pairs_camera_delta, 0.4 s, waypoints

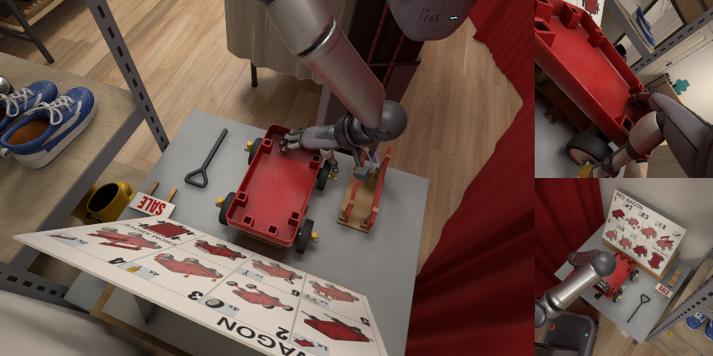R 89 -37 688, -10 48 87, -93 -36 9, 81, tips 13 -24 96, 18 101 97, 3 102 98, -10 102 95. Base. Camera 653, 0 -51 -86

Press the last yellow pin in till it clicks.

position x=-1 y=+9 z=+18 rotation rx=+0.4 ry=-0.3 rz=+0.3 thumb thumb_x=+0 thumb_y=+2 thumb_z=+0 index index_x=+0 index_y=-1 index_z=+0 middle middle_x=+0 middle_y=-2 middle_z=+1 ring ring_x=+0 ring_y=+0 ring_z=+0 | base forward=+0 left=+0 turn_left=+0.0
